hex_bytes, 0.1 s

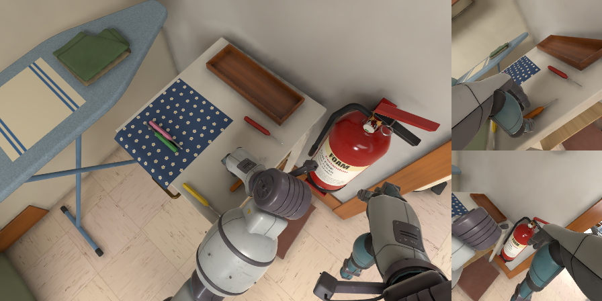R 204 529 50, 0 100 1, 41 -1 91, 119, tips 21 -14 152, 30 130 154, 6 130 154. L 7 747 225, -2 100 2, 68 3 -73, 29, tips 21 -33 153, 29 -83 154, 6 -83 154. Base. Camera 782, -6 93 37, 100 6 0

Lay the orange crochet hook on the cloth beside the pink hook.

8008008008008008000008008008008008008008008008007FF7FE837800800800C09800800800800800800800800800800800800
